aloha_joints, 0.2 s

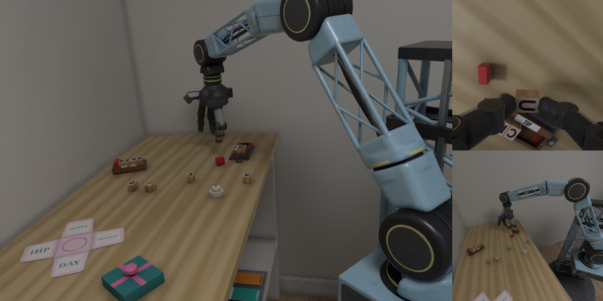R joints 91 29 -2 79 1 69 14, 26 -748 92, -1 -5 -100, -29 -96 5, 23, tips 0 -25 175, 30 95 176, 0 21 177, -30 94 176. Torso joints 238. Base. Camera 706 290 496, -53 -77 -35, -80 59 -9
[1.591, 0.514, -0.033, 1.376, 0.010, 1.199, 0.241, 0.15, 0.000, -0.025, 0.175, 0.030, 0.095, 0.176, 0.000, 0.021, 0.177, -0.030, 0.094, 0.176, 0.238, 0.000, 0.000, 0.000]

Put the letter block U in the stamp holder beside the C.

[1.675, 0.502, 0.022, 1.397, -0.006, 1.196, -0.103, 0.06, 0.000, -0.017, 0.173, 0.030, 0.096, 0.176, 0.000, 0.010, 0.173, -0.030, 0.094, 0.176, 0.238, 0.000, 0.000, 0.000]
